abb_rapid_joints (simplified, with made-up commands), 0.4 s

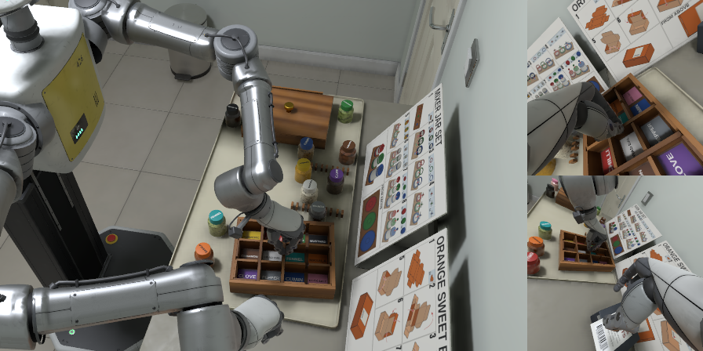R joints 73 90 -74 99 124 -53 -40, 614 -443 194, -1 0 -100, 57 82 0, 32, tips 13 17 134, 16 84 135, 7 47 80, -11 44 72. L joints 91 10 -86 69 -125 75 -90, 637 -166 63, 0 1 -100, -100 -8 0, 0, tips 17 -45 135, 18 -57 136, 7 -47 76, -10 -44 68. Torso joints 744. Base. Camera 694 -827 1099, -11 64 -76, 99 16 0
T_ROB_R: MoveAbsJ [73.1,90.3,-74.3,98.6,123.7,-52.9,-40.2], v10, fine, tool0;
T_ROB_R: g_MoveTo 31.6;
T_ROB_R: Set_thumb [13.1,17.4,134.1];
T_ROB_R: Set_index [16.1,83.7,135.4];
T_ROB_R: Set_middle [6.9,46.8,80.1];
T_ROB_R: Set_ring [-10.6,43.7,71.7];
T_ROB_L: MoveAbsJ [91.2,9.6,-85.9,68.8,-124.8,74.7,-89.6], v10, fine, tool0;
T_ROB_L: g_MoveTo 0.0;
T_ROB_L: Set_thumb [17.5,-44.5,134.7];
T_ROB_L: Set_index [18.0,-56.7,135.9];
T_ROB_L: Set_middle [6.8,-47.0,75.8];
T_ROB_L: Set_ring [-10.5,-43.7,67.5];
Set_torso [743.9];
Set_base [0.0,0.0,0.0];

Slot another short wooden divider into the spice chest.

T_ROB_R: MoveAbsJ [73.1,90.3,-74.3,98.4,123.8,-52.9,-40.3], v10, fine, tool0;
T_ROB_R: g_MoveTo 31.5;
T_ROB_R: Set_thumb [13.3,17.5,134.2];
T_ROB_R: Set_index [16.1,83.8,135.4];
T_ROB_R: Set_middle [7.0,46.9,79.6];
T_ROB_R: Set_ring [-10.6,43.9,71.8];
T_ROB_L: MoveAbsJ [90.8,9.4,-86.3,68.7,-125.2,74.3,-89.2], v10, fine, tool0;
T_ROB_L: g_MoveTo 0.1;
T_ROB_L: Set_thumb [17.6,-46.0,134.6];
T_ROB_L: Set_index [18.1,-55.0,135.8];
T_ROB_L: Set_middle [6.8,-47.0,77.7];
T_ROB_L: Set_ring [-10.5,-43.5,68.2];
Set_base [0.1,0.0,0.0];
